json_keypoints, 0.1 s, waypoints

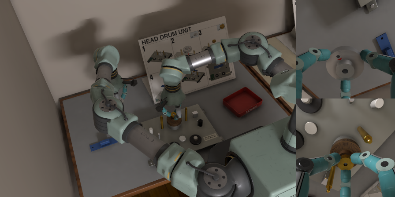R 485 127 95, 0 0 -100, 100 1 0, 19, tips 0 -18 146, 15 9 146, -15 9 146. L 633 321 121, 0 0 -100, -100 5 0, 56, tips 0 35 146, 31 -17 146, -33 -19 146. Base. Camera -285 462 1066, 66 -20 -72, -38 -92 -9
{"right": {"points": [485.0, 127.5, 215.3, 465.2, 127.2, 95.4, 504.6, 127.6, 95.3], "thumb": [0.0, -18.0, 146.0], "index": [15.2, 9.2, 145.9], "middle": [-15.0, 9.0, 146.2]}, "left": {"points": [633.7, 320.2, 241.4, 595.4, 322.4, 121.5, 671.5, 318.7, 121.3], "thumb": [0.0, 34.8, 146.3], "index": [31.2, -17.5, 146.3], "middle": [-32.5, -19.1, 146.0]}, "base": [0.0, 0.0, 0.000]}

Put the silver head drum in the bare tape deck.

{"right": {"points": [485.7, 127.9, 217.2, 473.3, 127.9, 97.2, 497.8, 127.9, 97.2], "thumb": [0.0, -12.0, 143.5], "index": [7.6, 5.2, 141.9], "middle": [-6.0, 5.5, 141.7]}, "left": {"points": [633.4, 320.3, 241.9, 602.4, 322.1, 122.0, 663.9, 319.1, 121.8], "thumb": [0.0, 22.6, 143.0], "index": [13.2, -8.3, 140.0], "middle": [-14.9, -10.7, 140.1]}, "base": [0.4, 0.2, 0.000]}
